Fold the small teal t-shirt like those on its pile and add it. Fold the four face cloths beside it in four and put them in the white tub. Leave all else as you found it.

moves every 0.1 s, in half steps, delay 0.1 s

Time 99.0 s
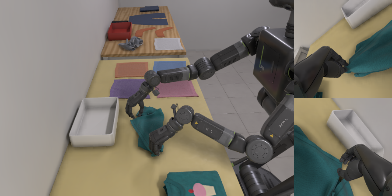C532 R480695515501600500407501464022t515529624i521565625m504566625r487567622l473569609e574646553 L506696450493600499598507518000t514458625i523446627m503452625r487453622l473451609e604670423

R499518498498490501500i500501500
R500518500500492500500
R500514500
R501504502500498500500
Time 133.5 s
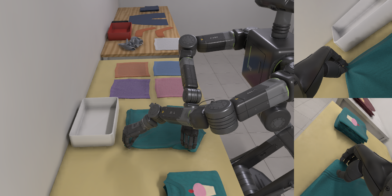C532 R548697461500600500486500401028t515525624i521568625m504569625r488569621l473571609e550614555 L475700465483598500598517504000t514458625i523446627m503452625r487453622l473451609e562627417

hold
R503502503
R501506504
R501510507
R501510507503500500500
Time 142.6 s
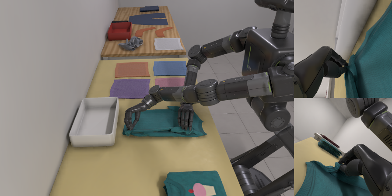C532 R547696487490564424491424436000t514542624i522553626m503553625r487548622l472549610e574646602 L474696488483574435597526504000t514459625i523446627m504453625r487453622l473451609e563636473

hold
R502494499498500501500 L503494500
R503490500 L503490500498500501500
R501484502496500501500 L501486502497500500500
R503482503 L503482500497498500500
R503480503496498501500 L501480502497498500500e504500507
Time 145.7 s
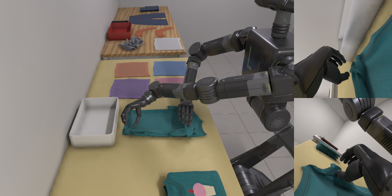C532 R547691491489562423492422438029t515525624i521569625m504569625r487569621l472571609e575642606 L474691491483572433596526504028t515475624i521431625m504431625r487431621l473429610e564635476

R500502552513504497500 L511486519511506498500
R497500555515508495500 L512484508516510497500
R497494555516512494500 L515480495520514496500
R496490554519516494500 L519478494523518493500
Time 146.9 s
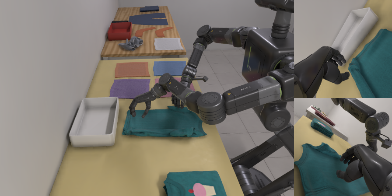C532 R542687525482586453464450422029t515525624i521569625m504569625r487569621l472571609e589622628 L486680495477594474597519483028t515475624i521431625m504431625r487431621l473429610e558630433

R482468544518516493500 L542466491520518493500
R484470537516514494500 L538470492518516493500
R486476530513512497500 L530476492515512495500
R490480522510508497500 L523482493510510497500
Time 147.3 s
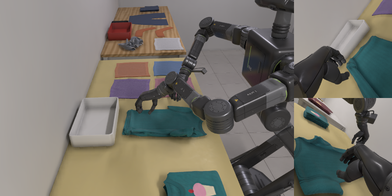C532 R538682534481592465453460421029t515525624i521569625m504569625r487569621l472571609e592610630 L494674495479597489595518474028t515475624i521431625m504431625r487431621l473429610e562629420

L516488497506506498500
R498494501
hold
hold
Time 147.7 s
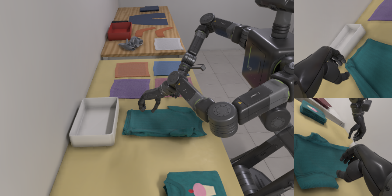C532 R536679538482594471449466421029t515525624i521569625m504569625r487569621l472571609e592606631 L498671494480598496594518470028t515475624i521431625m504431625r487431621l473429610e563629416

hold
Re505510503
hold
Re510520505
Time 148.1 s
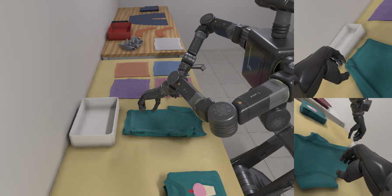C532 R536679538482594471449466421029t515525624i521569625m504569625r487569621l472571609e592606631 L498671494481598496594517470028t515475624i521431625m504431625r487431621l473429610e563629416

Re512526505
Re516532507
hold
Re515530505 L503500497
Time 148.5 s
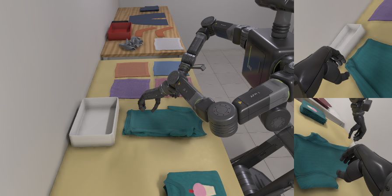C532 R536679538482594471449466421029t515525624i521569625m504569625r487569621l472571609e594611632 L498671494481598496594517470028t515475624i521431625m504431625r487431621l473429610e563629416

R500496497e514532504
Re517536504
Re515532503
Re514530501
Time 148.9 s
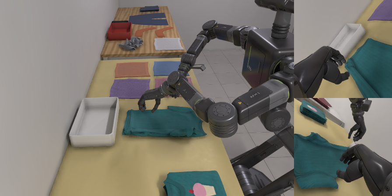C532 R536679538482594471449466421029t515525624i521569625m504569625r487569621l472571609e597617633 L498671494481598496594517470028t515475624i521431625m504431625r487431621l473429610e563629416

Re514530501
Re516532500
Re516532500
Re516536497
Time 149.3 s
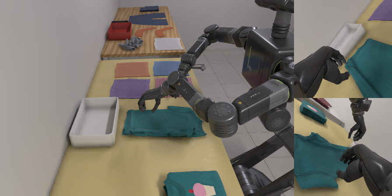C532 R536679538482594471449466421029t515525624i521569625m504569625r487569621l472571609e600623633 L498671494481598496594517470028t515475624i521431625m504431625r487431621l473429610e563629416

R499500496t500496500i500504500m500504500r500505500l500505500 L500500497502498499500t500505500i500496500m500496500r500495500l500495500
R488500495502502499500t500494500i500506500m500506500r500506500l500506500e497528490 L497502497502496499500t500511500i500490500m500490500r500490500l500490500
R474502491506504498500i500505500m500505500e480522486 L495506494503494497500t500516500i500485500m500485500r500487500l500485500
R466508487509504495500t500497500 L491510492503492495500t500518500i500483500m500483500r500485500l500486499
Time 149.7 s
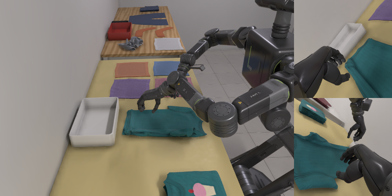C532 R534679538482594472448467421037t515521624i521573625m504573625r487574621l472575609e602629632 L497672494481598497594517471041t515481624i521425625m504425625r487424622l473422610e563629416

R456508485509504495500 L487512490503490495500t500517500i500483500m500483500r500483500l500487498
R452510483509504495500 L487514490503490495500
R450512482509504495500 L487516490503488495500e498500507
R450514482510504494500 L487518490502488493500l500497499
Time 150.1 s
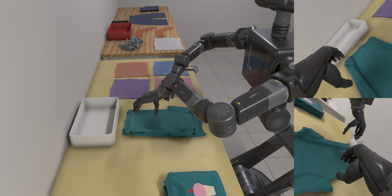C532 R525682535485596478445474421040t515519624i521574626m504574625r487575621l472576609e594633627 L495675493486599498597514478078t515499624i521406625m504406625r487406622l472407608e563631417

R452512483510504494500 L487518490502488493500
R452514483510504494500 L488520492505488493500
R452514481510504494500 L487520490505488493500
R452516481510504494500 L487522490503490495500
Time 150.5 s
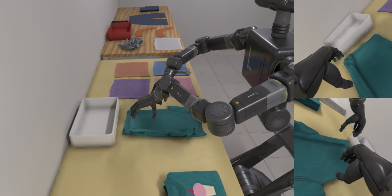C532 R515685532490598485442482421040t515519624i521574626m504574625r487575621l472576609e585636619 L492679491491600499599509487080t515501624i521406625m504406625r487405622l472405607e562631420

R452516481510506494500 L485524492503490495500
R453518482509506495500 L486526493503488495500
R450518482509506495500 L486524493502488493500
R446520480509508495500 L485526492500490494500
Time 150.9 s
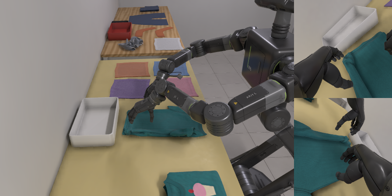C532 R507689529494599491439489422040t515519624i521574626m504574625r487575621l472576609e576638610 L489684490495600501600505493080t515501624i521406625m504406625r487405622l472404607e562634423

R446518477509508495500 L484528493499490496500
R453522479508508494500 L485532492500490497500
R462522483506508495500 L489532493500490497500
R476526487506506498500 L495534497500492497500
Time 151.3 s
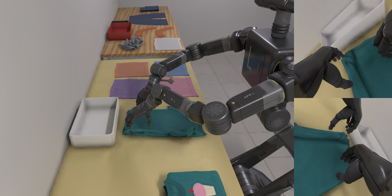C532 R495694525499600498434498425040t515519624i521574626m504574625r487575621l472576609e568640599 L485691488499600500600501502080t515501624i521406625m504406625r487405622l472404607e562636427

R487524490504504499500 L499532498
R496522495 L502526499
R500518497 L503520500500500500500
L503510500
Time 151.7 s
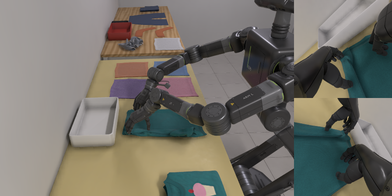C532 R492699524500600500432500427040t515519624i521574626m504574625r487575621l472576609e566641594 L485697488500600500600500504080t515501624i521406625m504406625r487405622l472404607e562639429

L502502499
hold
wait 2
R502504499
R502512499
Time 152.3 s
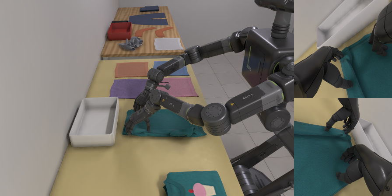C532 R492700524500600500432500427040t515519624i521574626m504574625r487575621l472576609e566642593 L485698488500600500600500504080t515501624i521406625m504406625r487405622l472404607e562639430

R502518499
R503516500
R503510500
R503508500
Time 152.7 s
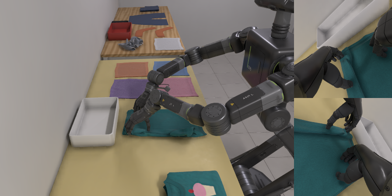C532 R492703524500600500432500427040t515519624i521574625m504574625r487575621l472576609e566643592 L485698488500600500600500504080t515501624i521406625m504406625r487405622l472404607e562639430

hold
hold
Rt500501500
Ri500501500
Rm500501501
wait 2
L502500499
Rt500502500i499502500m500502500 L502508499
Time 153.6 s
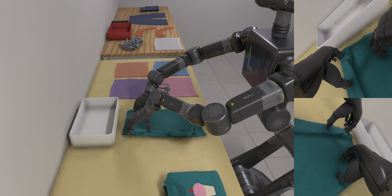C532 R492703524499600500432500427040t515519624i521574625m504574625r487575621l472576609e566643592 L485698488500600500600500504080t515501624i521406625m504406625r487405622l472404607e562639430

L502516499
L500520500
Rm500502501 L502516499
R503506500 L502512496
